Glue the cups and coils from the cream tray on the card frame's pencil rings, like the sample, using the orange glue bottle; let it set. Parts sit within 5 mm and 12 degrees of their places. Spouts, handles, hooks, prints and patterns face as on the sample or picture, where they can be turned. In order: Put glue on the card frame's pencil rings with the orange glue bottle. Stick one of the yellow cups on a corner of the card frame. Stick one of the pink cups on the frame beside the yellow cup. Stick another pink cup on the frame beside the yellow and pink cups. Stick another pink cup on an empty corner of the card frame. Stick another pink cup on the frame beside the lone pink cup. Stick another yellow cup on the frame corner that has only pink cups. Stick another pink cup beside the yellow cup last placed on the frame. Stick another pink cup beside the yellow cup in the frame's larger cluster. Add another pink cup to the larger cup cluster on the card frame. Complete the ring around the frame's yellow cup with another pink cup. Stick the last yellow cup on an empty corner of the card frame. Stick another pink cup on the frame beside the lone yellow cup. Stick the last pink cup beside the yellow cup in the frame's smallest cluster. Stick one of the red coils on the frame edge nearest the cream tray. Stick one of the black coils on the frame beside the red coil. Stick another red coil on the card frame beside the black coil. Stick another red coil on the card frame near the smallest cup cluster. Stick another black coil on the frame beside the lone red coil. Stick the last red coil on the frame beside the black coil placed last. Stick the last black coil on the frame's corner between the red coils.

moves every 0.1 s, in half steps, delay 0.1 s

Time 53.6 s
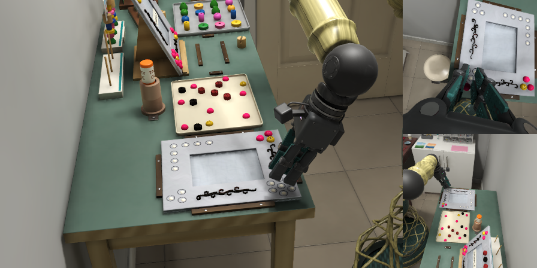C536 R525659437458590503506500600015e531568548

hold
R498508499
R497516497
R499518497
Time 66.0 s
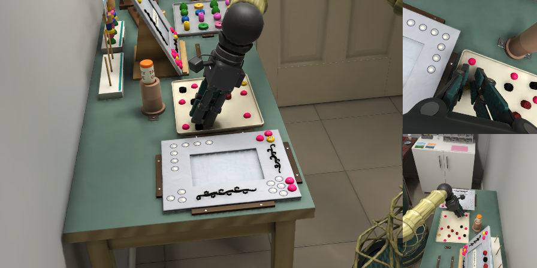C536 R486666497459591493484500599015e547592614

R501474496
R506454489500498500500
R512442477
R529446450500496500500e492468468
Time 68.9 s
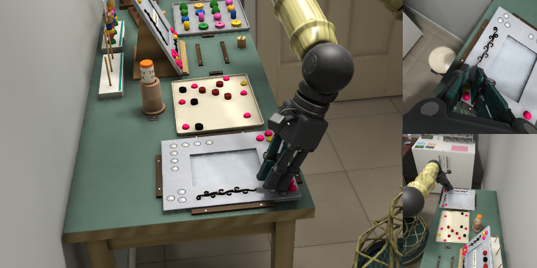C536 R521664438461591485465500594015e527578561

hold
hold
hold
R500498500
R500486500
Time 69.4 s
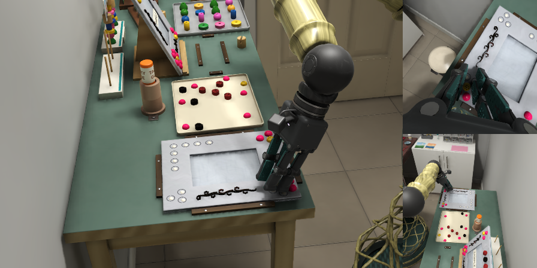C536 R521664438461591485465500594020e527578561

R499470504
R492454518
R484446537500502500500
R472456567500506500500e526492574
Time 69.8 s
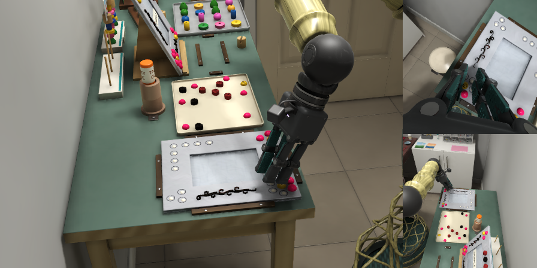C536 R519657440461591485465500594020e531574567

R463470589500508500503e528506595
R456486601500508500500e532516603
R456494603500506500500
R456500603502506501500
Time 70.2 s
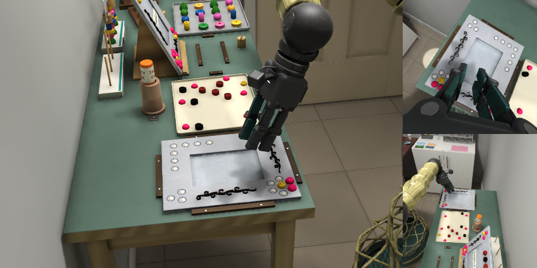C536 R511651460460591487470501595023e538577588

R453500605502508501500
R454500603500508500500
R456500603500508500500e544528586
R456500603502508501500e545530582
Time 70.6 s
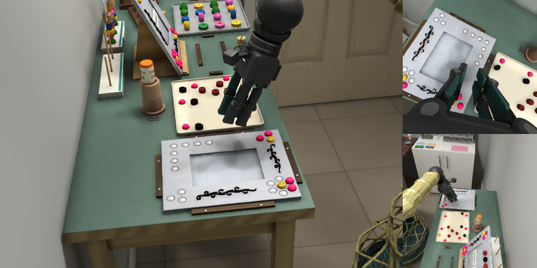C536 R501651482459591489475501597023e547582608

R456500603502508501500
R456500601500508500500
R456500603500508500500
R456500603502508501500e548528560
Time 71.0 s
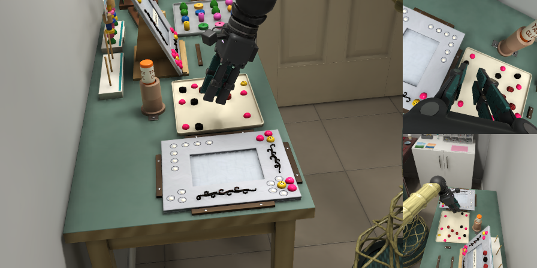C536 R491651504459591491480501598023e558588624

R454502603502508501500e545530555
R454506601502506501500e545530550
R458510598500506500500
R464522585500508500500
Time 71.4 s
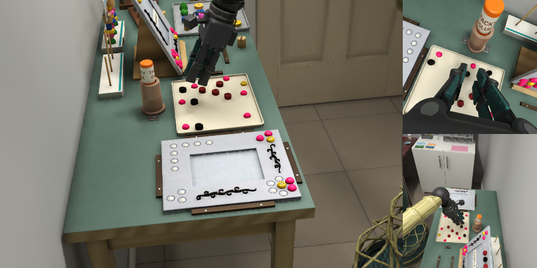C536 R481652527458591493485500599023e568594635

R471532568502508501500
R483536541502506501500
R491530516
R497518503
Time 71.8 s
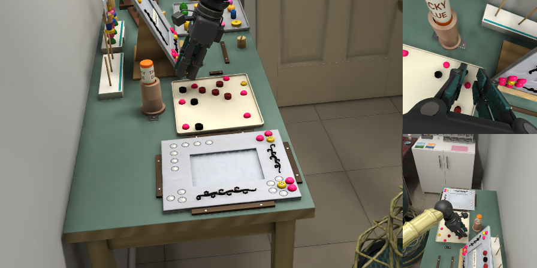C536 R476659539458591495489500599023e571599639

hold
R502500501500502500500
hold
hold
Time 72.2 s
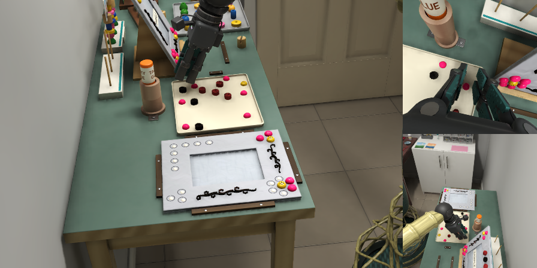C536 R476661540458591496490500600023e571599639

R501506498
R501514498
R500520500
R502520501
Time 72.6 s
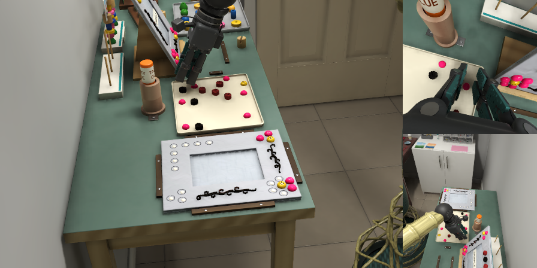C536 R476663540458591496491500600023e570600639

R503514499
R501510498
hold
R500502500
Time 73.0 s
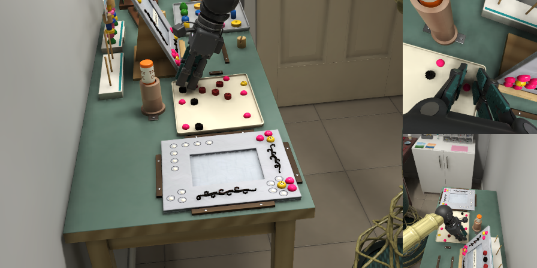C536 R476665540458591496490500600023e570601639

R500502500500500500490e497508501
hold
hold
hold
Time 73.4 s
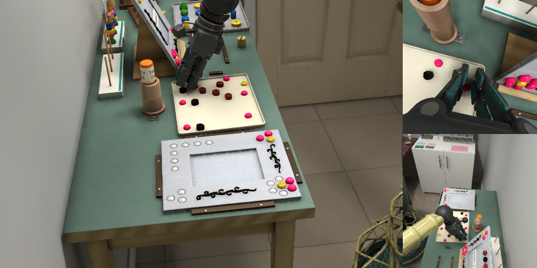C536 R476665540458591496490500600015e570601640

hold
R501500498500500500497
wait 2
R501488498
R501472496
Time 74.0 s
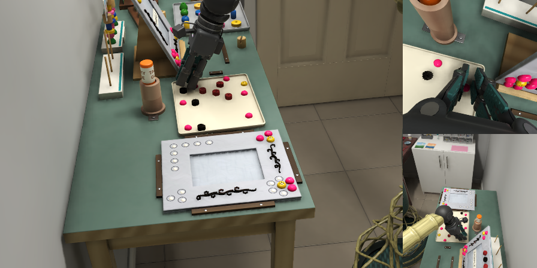C536 R476665540458591496490500600015e570601640

R504452487500496500500
R511442472500492500500
R522448444500490500500
R533462418500486500500e472476470
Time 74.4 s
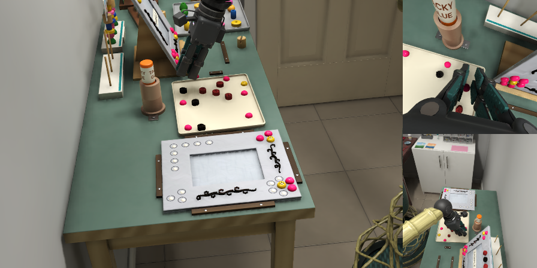C536 R479654534458591494486500599015e570595637

R539480401500484500500
R540492397500484500500
R542496398500482500500
R542498398500482500500
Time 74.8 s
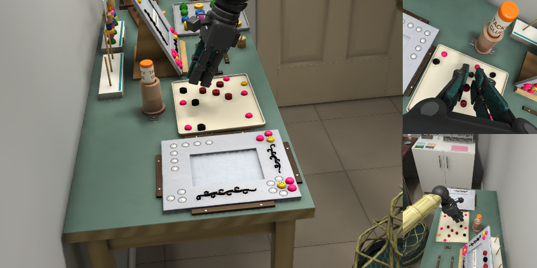C536 R488651512459591489474500596015e561590628

R542500398500482500500e452486448
R540500397498484499500
R540500397498484499500
R542500398500482500500
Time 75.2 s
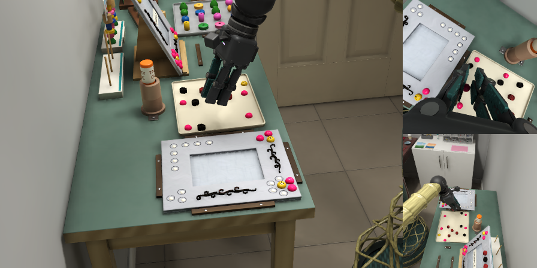C536 R497651490461591484462500593015e550586615

R544500399500482500500e453486432
R542500398498484499500
R541500400498484499500
R542498398498482499500
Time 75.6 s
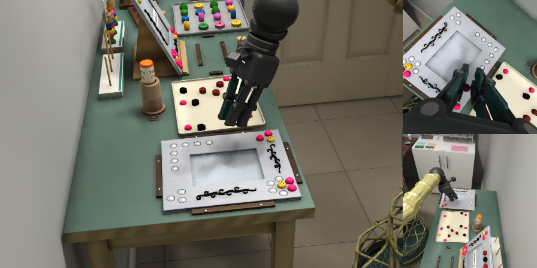C536 R506651468463591480451500587015e540582599

R544498399500482500500
R541502400500482500500e460494415
R541504400498484499500e462502412
R541510402498484499500
